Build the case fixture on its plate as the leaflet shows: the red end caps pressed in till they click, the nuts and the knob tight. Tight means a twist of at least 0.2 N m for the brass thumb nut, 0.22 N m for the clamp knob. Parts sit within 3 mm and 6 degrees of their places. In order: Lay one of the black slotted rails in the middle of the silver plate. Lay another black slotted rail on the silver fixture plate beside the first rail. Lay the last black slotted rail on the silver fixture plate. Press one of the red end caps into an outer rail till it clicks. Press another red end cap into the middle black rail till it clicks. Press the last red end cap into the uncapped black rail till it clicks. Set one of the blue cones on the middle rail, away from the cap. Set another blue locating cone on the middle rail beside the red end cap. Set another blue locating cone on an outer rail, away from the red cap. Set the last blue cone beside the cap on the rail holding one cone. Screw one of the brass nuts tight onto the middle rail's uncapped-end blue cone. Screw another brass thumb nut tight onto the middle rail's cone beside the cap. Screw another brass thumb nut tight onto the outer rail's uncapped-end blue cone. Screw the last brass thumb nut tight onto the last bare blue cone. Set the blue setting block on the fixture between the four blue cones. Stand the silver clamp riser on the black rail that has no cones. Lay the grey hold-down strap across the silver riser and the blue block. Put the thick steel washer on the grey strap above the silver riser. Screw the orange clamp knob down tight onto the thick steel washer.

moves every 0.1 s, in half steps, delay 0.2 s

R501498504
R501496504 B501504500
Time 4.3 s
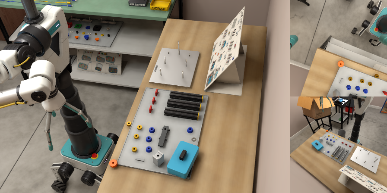C546 R399765461500600500540500591175t500404700i583548700m417548700e314710446

B503515500
B505530500
B507544500
R514490523 B508554500
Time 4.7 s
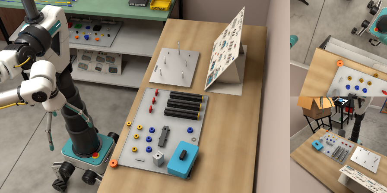C546 R400766462500600501540499591175t500404700i583548700m417548700e315709448

R515488520 B509558500
R514490510 B510558500
B510553500
B508544500
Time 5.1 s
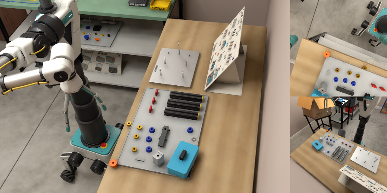C546 R414765485499600500540500592175t500404700i583548700m417548700e328705467

R498500488 B505532500
B503518500
R490502489
R488504489
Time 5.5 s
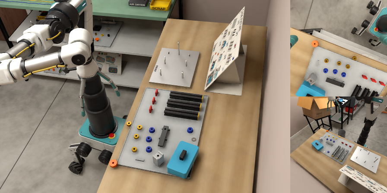C546 R426764501499600500540500591175t500404700i583548700m417548700e339709483

hold
hold
hold
hold
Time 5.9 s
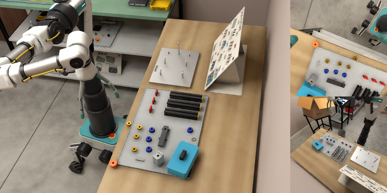C546 R424765498500600501540499591175t500404700i583548700m417548700e339712483

hold
hold
hold
hold
